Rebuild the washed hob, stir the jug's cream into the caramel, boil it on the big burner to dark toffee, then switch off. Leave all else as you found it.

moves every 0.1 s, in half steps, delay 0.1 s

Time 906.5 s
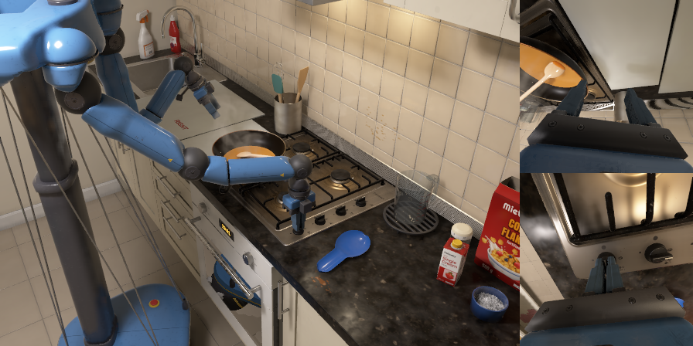C533 R527756572500600500585500553009e448687563 L455721713550587502496500600070e378717667

hold
hold
hold
hold
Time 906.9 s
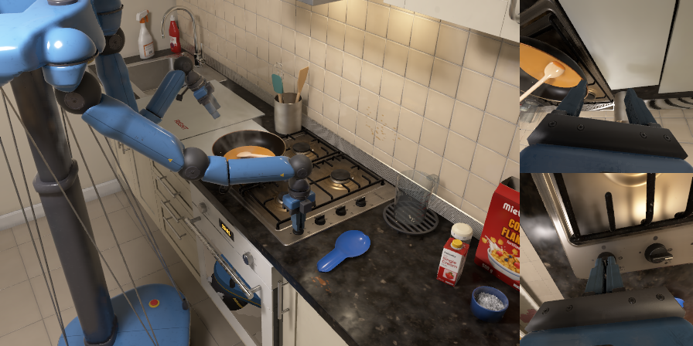C533 R527756572500600500585500553009e448687563 L455721713550587502496500600070e378717667

hold
hold
hold
hold
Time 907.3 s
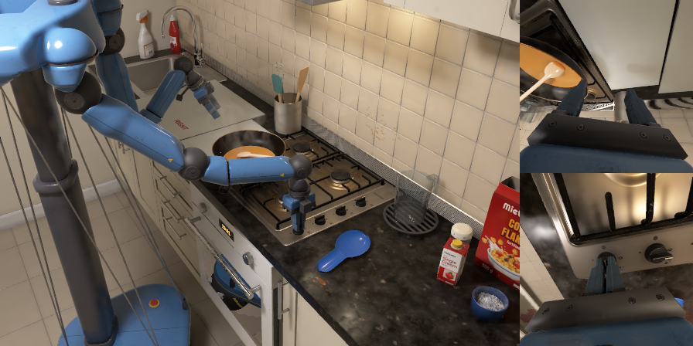C533 R527756572500600500585500553009e448687563 L455721713550587502496500600070e378717667

hold
hold
hold
hold
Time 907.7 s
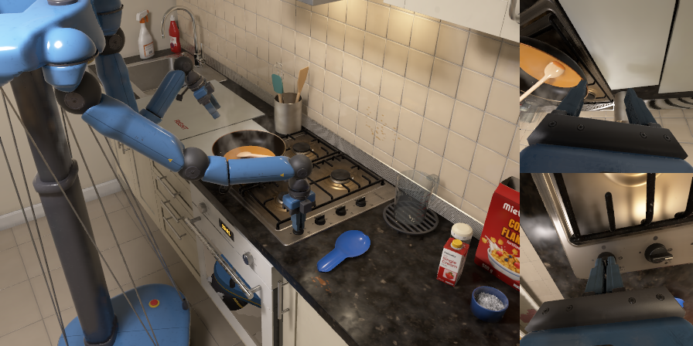C533 R527756572500600500585500553009e448687563 L455721713550587502496500600070e378717667

hold
hold
hold
hold
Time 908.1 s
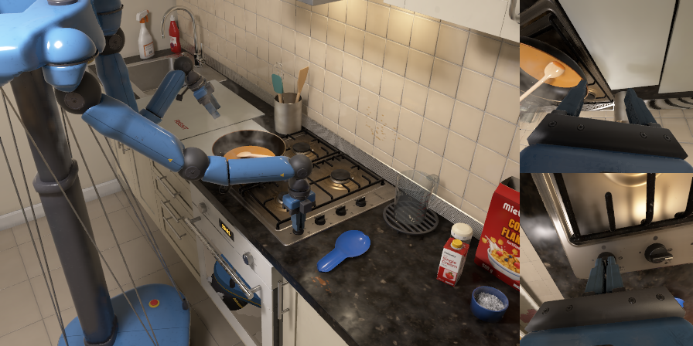C533 R527756572500600500585500553009e448687563 L455721713550587502496500600070e378717667

hold
hold
hold
hold
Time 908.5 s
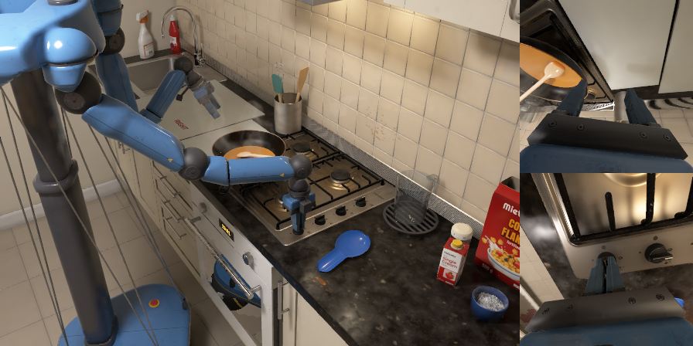C533 R527756572500600500585500553009e448687563 L455721713550587502496500600070e378717667

hold
hold
hold
hold
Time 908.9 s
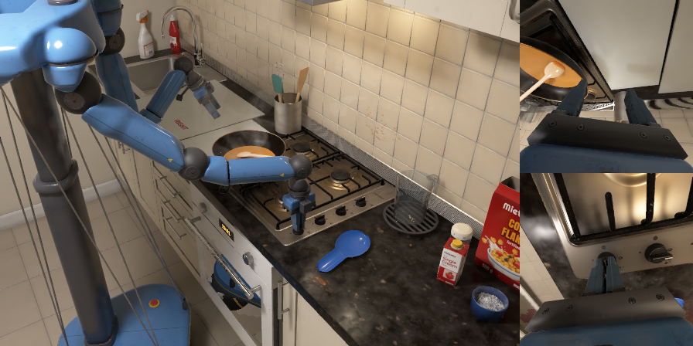C533 R527756572500600500585500553009e448687563 L455721713550587502496500600070e378717667

hold
hold
hold
hold
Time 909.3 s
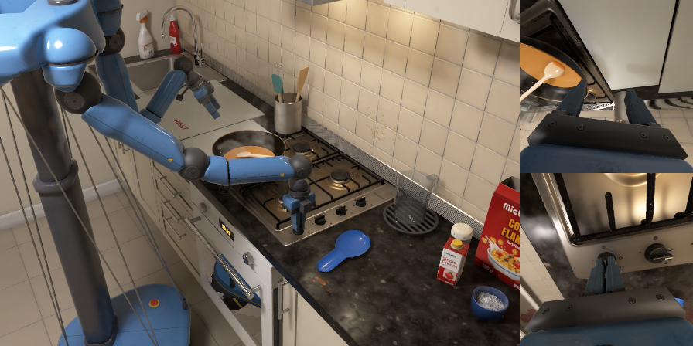C533 R527756572500600500585500553009e448687563 L455721713550587502496500600070e378717667

hold
hold
hold
hold
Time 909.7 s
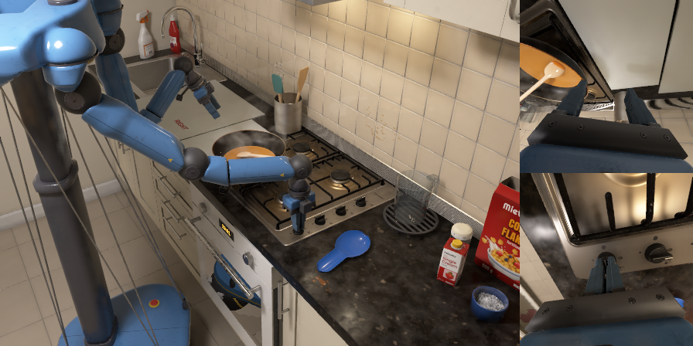C533 R527756572500600500585500553009e448687563 L455721713550587502496500600070e378717667

hold
hold
hold
hold
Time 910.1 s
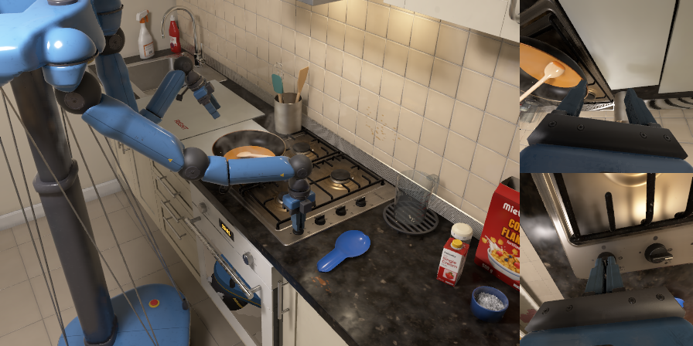C533 R527756572500600500585500553009e448687563 L455721713550587502496500600070e378717667

hold
hold
hold
hold
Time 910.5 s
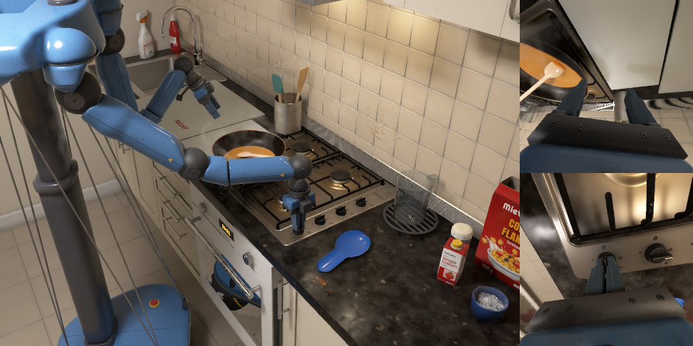C533 R527756572500600500585500553009e448687563 L455721713550587502496500600070e378717667

hold
hold
hold
hold
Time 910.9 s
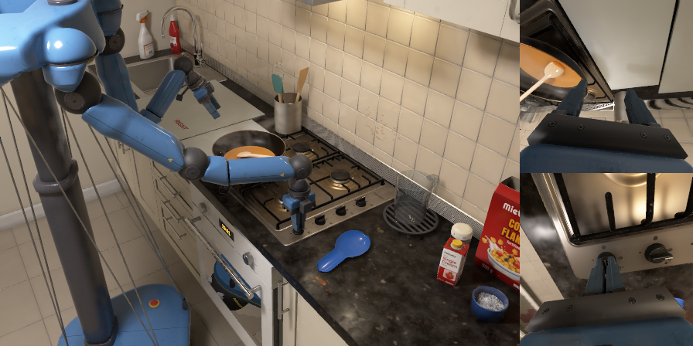C533 R527756572500600500585500553009e448687563 L455721713550587502496500600070e378717667

hold
hold
hold
hold
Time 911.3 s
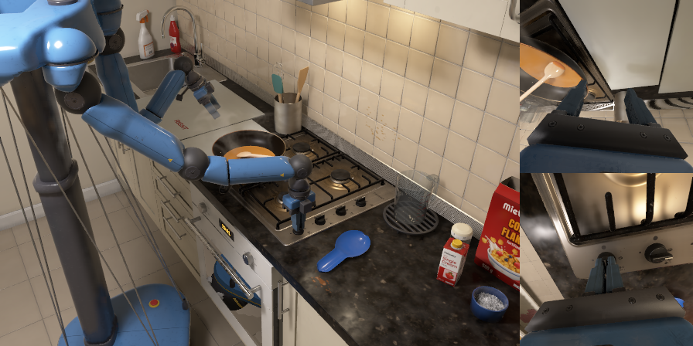C533 R527756572500600500585500553009e448687563 L455721713550587502496500600070e378717667

hold
hold
hold
hold
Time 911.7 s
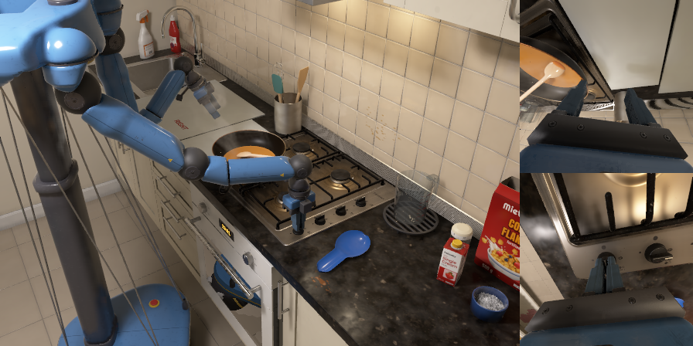C533 R527756572500600500585500553009e448687563 L455721713550587502496500600070e378717667

hold
hold
hold
hold
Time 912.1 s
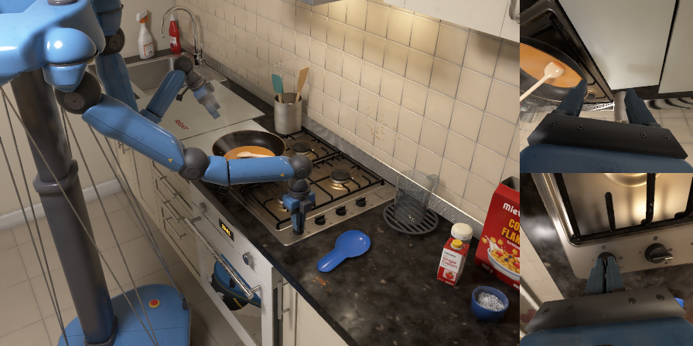C533 R527756572500600500585500553009e448687563 L455721713550587502496500600070e378717667

hold
hold
hold
hold
